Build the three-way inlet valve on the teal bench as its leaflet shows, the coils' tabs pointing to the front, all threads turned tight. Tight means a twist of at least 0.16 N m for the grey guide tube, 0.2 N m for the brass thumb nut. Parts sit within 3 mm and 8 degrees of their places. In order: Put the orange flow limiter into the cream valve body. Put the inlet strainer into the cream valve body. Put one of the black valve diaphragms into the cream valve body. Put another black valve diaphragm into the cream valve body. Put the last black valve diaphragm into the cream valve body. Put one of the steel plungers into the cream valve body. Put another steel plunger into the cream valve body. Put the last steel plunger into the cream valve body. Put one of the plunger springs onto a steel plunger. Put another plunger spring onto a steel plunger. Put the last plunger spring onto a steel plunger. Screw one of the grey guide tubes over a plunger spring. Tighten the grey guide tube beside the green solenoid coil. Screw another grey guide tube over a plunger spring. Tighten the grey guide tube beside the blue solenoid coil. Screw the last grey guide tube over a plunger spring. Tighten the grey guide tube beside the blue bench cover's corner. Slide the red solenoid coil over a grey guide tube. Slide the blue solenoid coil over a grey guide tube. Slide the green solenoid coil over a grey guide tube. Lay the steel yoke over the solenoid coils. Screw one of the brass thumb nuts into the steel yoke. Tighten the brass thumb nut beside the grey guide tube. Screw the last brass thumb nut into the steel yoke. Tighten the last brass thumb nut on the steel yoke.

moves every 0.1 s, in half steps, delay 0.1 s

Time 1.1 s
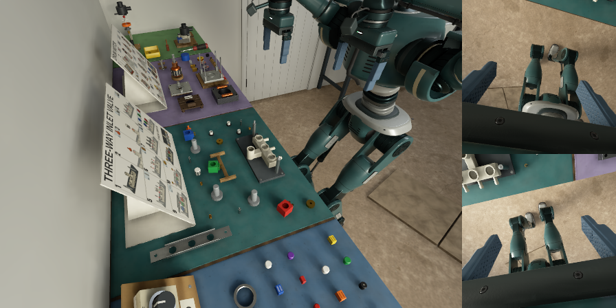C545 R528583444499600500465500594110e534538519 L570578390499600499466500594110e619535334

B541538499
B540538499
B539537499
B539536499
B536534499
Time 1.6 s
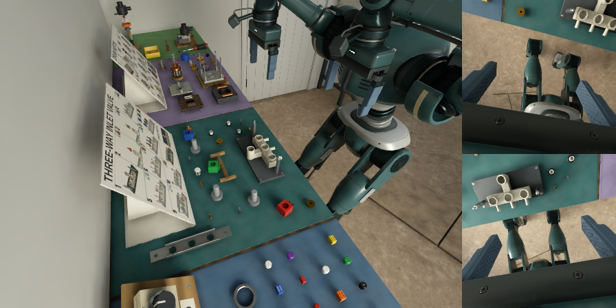C545 R515583419499600500465500594110e522538493 L556578364499600500466500594110e606535308

B533531499
B529527499
B525523499
B520518499
B515514499
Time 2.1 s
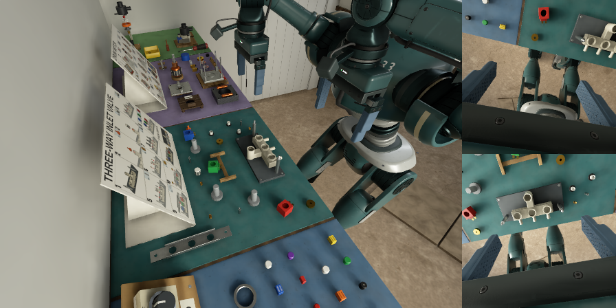C545 R506583401499600500466500594110e513538476 L547578347499600500466500594110e597535291

B508508500
hold
hold
hold
hold
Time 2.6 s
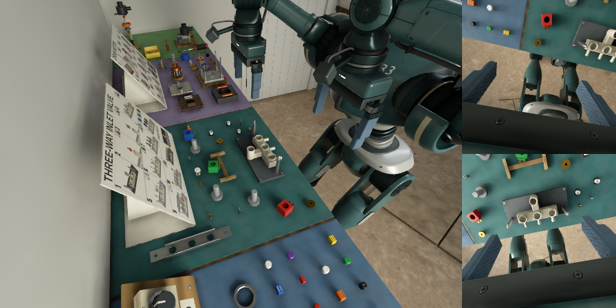C545 R505583399499600500466500594110e512538474 L546578345499600500466500594110e595535288

hold
hold
hold
R478522515500512500460
R455546532500524500460
R437564546500532500460
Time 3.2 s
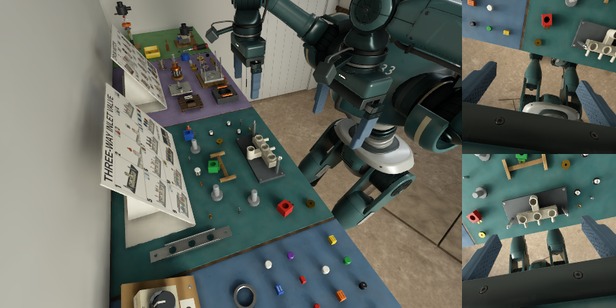C545 R502586401499600500471500596104e511541476 L546578344499600500466500594110e595535288

R433570549500536500460
R431572549500538500460
R428574551500538500460e496534532
R428572551500538500460e498530528
R428572551500538500462
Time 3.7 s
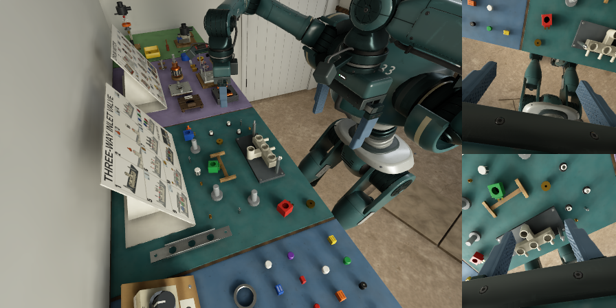C545 R484604413500600500503501600059e509550485 L546578345499600500466500594110e595535288

R428572551500538502500
R428574551502538502500
R430572551500538500500
R430572551500538500500
R430572551500538502500
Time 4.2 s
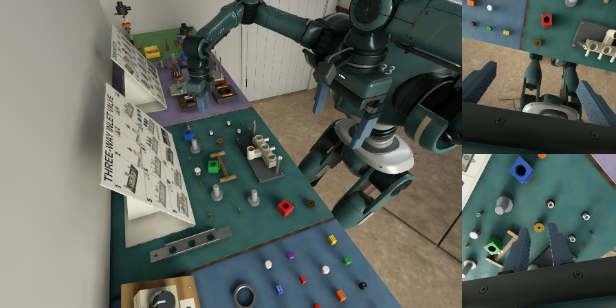C545 R463625428500600499540501591026e507560488 L546578345499600500466500594110e595535288

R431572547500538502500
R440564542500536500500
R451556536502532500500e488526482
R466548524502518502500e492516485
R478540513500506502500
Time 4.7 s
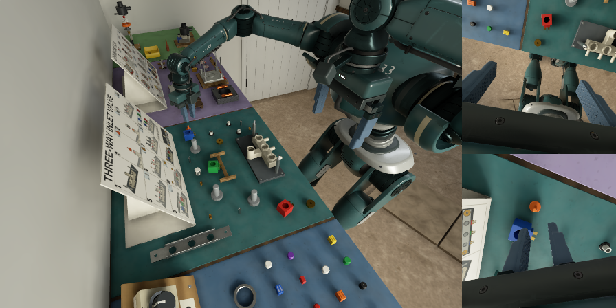C545 R449640437500600500564500577026e505568485 L546578345499600500466500594110e595535288

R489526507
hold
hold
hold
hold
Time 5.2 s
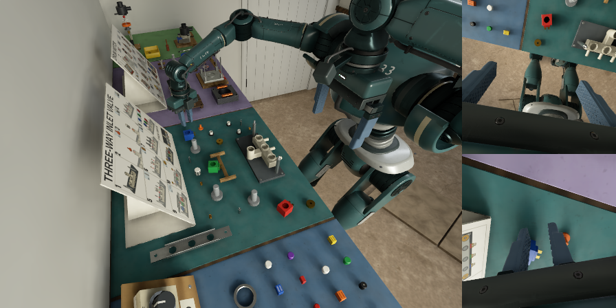C545 R447644438499600499565501576026e504570484 L546578345499600500466500594110e595535288

hold
hold
R522498501500486500500
R544498502500472500500
R562500503500462500500
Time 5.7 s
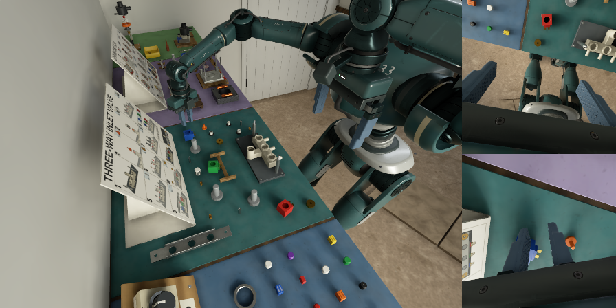C545 R450644438499600499560501580026e506569487 L546578344499600500466500594110e595535288

R564500503500460500500
R554500503500466500500
R536500503500478500500
R520500501500488498500
hold
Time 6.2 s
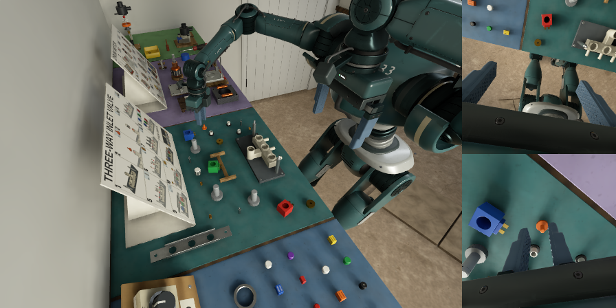C545 R463644439499600499536501593026e509568495 L546578345499600500466500594110e595535288

R500500500
hold
hold
hold
R502514500500500500492
R502526502
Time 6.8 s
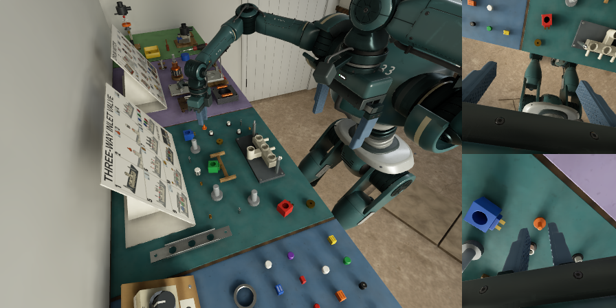C545 R463644439499600499535501594026e509568495 L546578345499600500466500594110e595535288

R502528502
R500522500
R500514500
R500506500
hold
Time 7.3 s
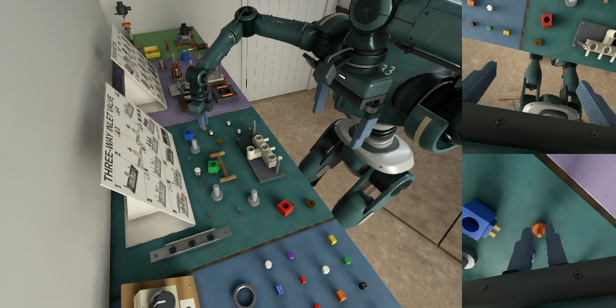C545 R464650439499600499535501594018e509570495 L546578345499600500466500594110e595535288

R500498500500500500482
hold
R500500500
hold
hold
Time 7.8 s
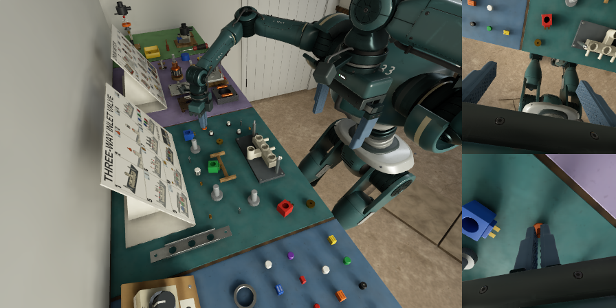C545 R463650439499600499535501594006e509570495 L546578345499600500466500594110e595535288

hold
R505476495
R514454486
R528450472500488500500e504472501
R540462459500474500500
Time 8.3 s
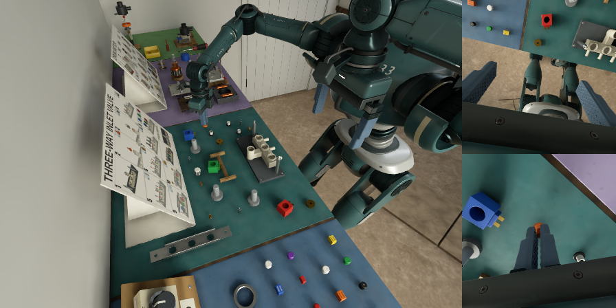C545 R467643437499600499532501595006e509567495 L546578345499600500466500594110e595535288

R552470447500468500500
R561476440498466500500
R564476434498464500500
R566478434500464500500
R566478434500464500500e487480462
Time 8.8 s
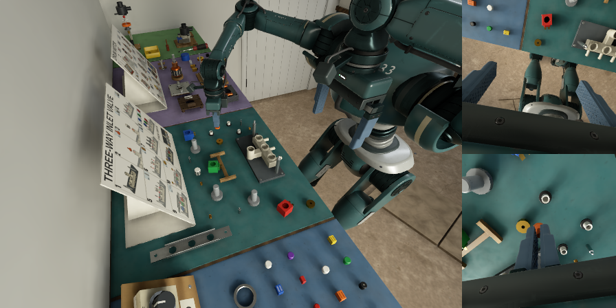C545 R482636421499600499501501600006e508563490 L546578345499600500466500594110e595535288

R566478434500464498500e487478460
R566478434500464498500e486480454
R568480435500464500500e487482450
R563480436498466500500e489482448
R561482438498466500500
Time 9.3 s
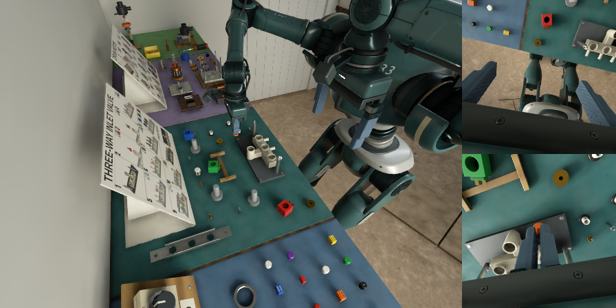C545 R499631405499600499469500595006e504558478 L546578345499600500466500594110e595535288

R554492445500468500500
R544506456500474500500
R528520472500486498500
R516530486
R506524497
